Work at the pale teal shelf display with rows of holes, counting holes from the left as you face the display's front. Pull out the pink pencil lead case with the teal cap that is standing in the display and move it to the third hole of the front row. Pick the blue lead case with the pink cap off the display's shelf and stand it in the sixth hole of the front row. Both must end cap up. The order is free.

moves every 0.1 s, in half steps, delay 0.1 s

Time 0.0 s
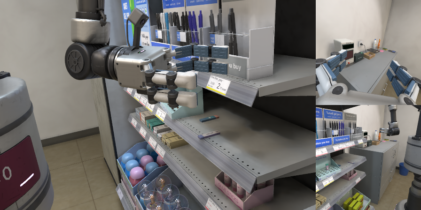C519 R518528353585507448447511416120e470442389

hold
R500504500
R500512500e500512500
R500524500e500524500
R500538500e500538500
R500548500e504548501
R500552500e506554502
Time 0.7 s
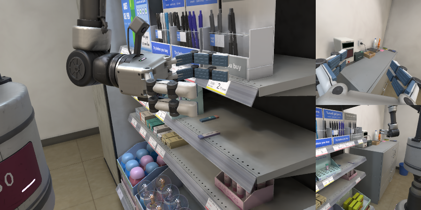C519 R518534353585507448447511416120e471449390

R500550500e504550501
R500544500e500544500
R500544500e498544499
R500548500e500548500
R500550500e502550501
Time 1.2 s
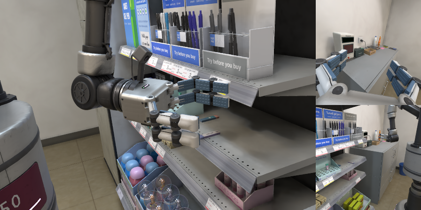C519 R518546353585507448447512416120e471461390

R500544500e500544500
R500540500e498540499
R500540500e498540499
R500544500e500544500
R500544500e500544500
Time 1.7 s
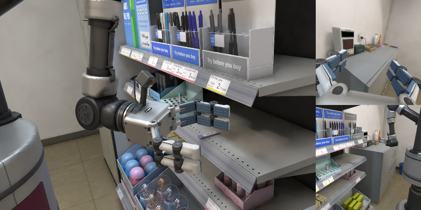C519 R518557353585507448447511416120e471472390

R500544500e500544500
R500542500e498542499
R500544500e498544499
R500544500e498542499
R500538500e494536498
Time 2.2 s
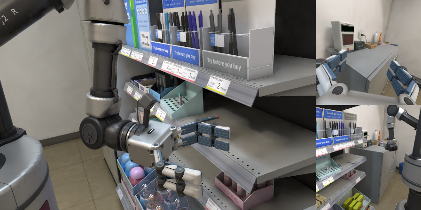C519 R518568353585507448447511416120e471483390

R500524500e493524497
hold
R500502500
hold
hold
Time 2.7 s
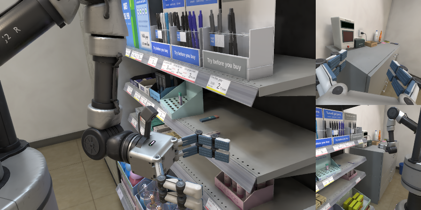C519 R518572353585507448447511416120e470486389

hold
hold
R495502519499498502460
R491504541499494502460
R486508572499490504460
R481512594500486506460
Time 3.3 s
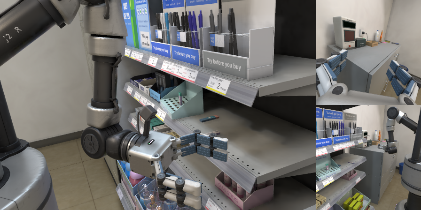C519 R517573358586507450449511414114e467486395

R479512610500484506460
R477510617500484506460
R477512615498484506460
R477514617499484508460
R477514617499482508468
